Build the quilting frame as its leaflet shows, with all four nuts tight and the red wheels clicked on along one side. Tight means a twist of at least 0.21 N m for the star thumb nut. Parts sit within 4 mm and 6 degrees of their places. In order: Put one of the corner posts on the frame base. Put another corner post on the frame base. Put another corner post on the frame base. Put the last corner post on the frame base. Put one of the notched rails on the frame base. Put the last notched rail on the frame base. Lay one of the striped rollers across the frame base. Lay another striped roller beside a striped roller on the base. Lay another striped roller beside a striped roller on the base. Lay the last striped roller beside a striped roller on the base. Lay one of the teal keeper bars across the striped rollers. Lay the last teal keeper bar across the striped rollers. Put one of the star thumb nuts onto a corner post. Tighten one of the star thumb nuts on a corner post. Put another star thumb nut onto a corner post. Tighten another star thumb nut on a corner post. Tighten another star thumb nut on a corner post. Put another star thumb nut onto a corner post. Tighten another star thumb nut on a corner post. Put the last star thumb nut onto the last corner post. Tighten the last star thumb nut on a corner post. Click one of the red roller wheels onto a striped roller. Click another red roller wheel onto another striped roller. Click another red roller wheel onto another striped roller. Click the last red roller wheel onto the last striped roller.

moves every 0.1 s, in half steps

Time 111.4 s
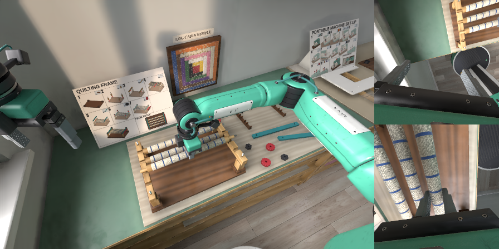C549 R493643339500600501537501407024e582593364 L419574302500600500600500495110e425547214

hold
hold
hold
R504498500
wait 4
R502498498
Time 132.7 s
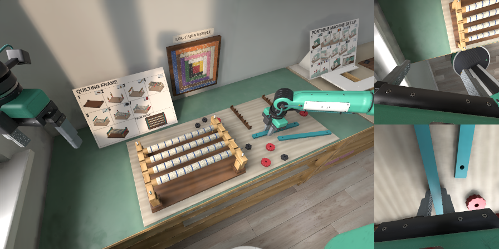C549 R590673385499600501528501404020e669595341 L420574303500600500600500495110e425547214

hold
R500490498
R500480498
R498460498500502498500
R492440496500506498500
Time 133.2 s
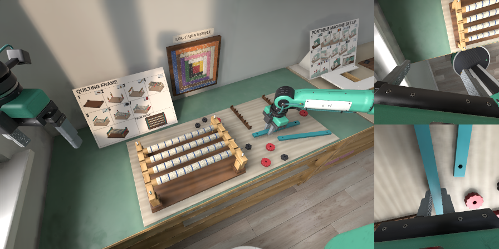C549 R590669385499600501528501404020e669595341 L420574303499600500600500495110e425547214

R474424491500518500500
R453420488500532500500e475494525
R425424482500550500500e452496542
R405432479498564500500e433496555
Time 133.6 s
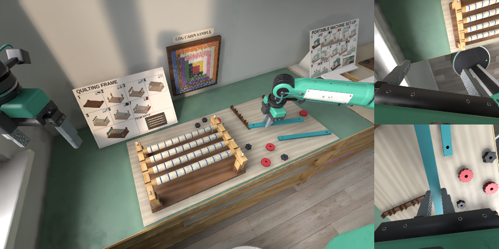C549 R580654383499600501505501400020e665594344 L420573302499600500600501495110e425547214

R395440477498572500500
R391440477500576500500
R391440475500576500500
R391440473500576500500
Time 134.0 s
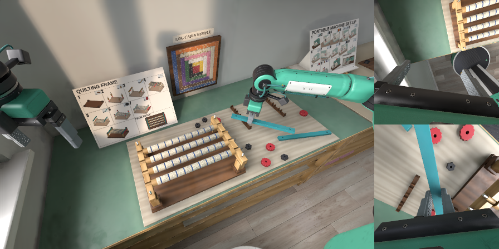C549 R558641379500600500453500412020e648593356 L419574303500600500600500495110e425547214

R391442473500576500500
R393446475500574500500
R407466480500566500500e407480528
R425490482502554500500e427486519
